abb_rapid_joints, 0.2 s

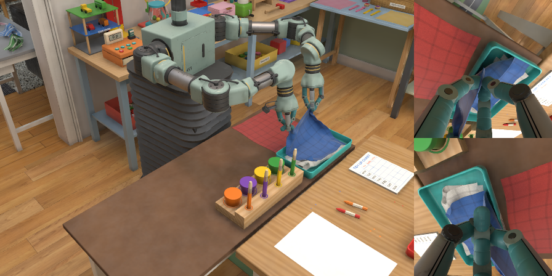R joints 87 9 -85 83 -143 113 92, 560 3 115, 22 -2 -97, -54 83 -15, 16, tips 0 5 139, -15 0 132, 23 -15 127. L joints 88 43 -85 98 -126 97 79, 560 197 125, 22 -13 -97, 60 80 3, 0, tips 0 7 147, 8 -5 149, -6 -1 148. Torso joints 262. Base. Camera 1139 -1188 1009, -52 62 -59, 77 63 -1
T_ROB_R: MoveAbsJ [87.1,8.6,-84.6,82.9,-143.5,113.3,92.1], vmax, fine, tool0;
T_ROB_R: g_MoveTo 16.3;
T_ROB_R: Set_thumb [0.0,5.3,139.2];
T_ROB_R: Set_index [-15.4,0.3,132.2];
T_ROB_R: Set_middle [23.4,-14.8,126.7];
T_ROB_L: MoveAbsJ [87.9,43.0,-84.6,97.9,-126.0,96.7,78.6], vmax, fine, tool0;
T_ROB_L: g_MoveTo 0.0;
T_ROB_L: Set_thumb [0.0,6.8,147.4];
T_ROB_L: Set_index [7.7,-5.0,149.0];
T_ROB_L: Set_middle [-6.4,-1.4,148.5];
Set_torso [262.4];
Set_base [0.0,0.0,0.0];

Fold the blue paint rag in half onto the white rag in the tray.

T_ROB_R: MoveAbsJ [85.9,9.6,-85.3,88.3,-145.9,113.4,96.3], vmax, fine, tool0;
T_ROB_R: g_MoveTo 16.0;
T_ROB_R: Set_thumb [0.0,10.4,135.6];
T_ROB_R: Set_index [-12.4,-7.3,132.3];
T_ROB_R: Set_middle [20.7,-12.0,130.4];
T_ROB_L: MoveAbsJ [85.6,45.8,-84.3,103.9,-128.4,94.8,82.7], vmax, fine, tool0;
T_ROB_L: g_MoveTo 13.5;
T_ROB_L: Set_thumb [0.0,-9.3,138.6];
T_ROB_L: Set_index [-15.6,8.4,133.9];
T_ROB_L: Set_middle [15.4,8.7,133.7];
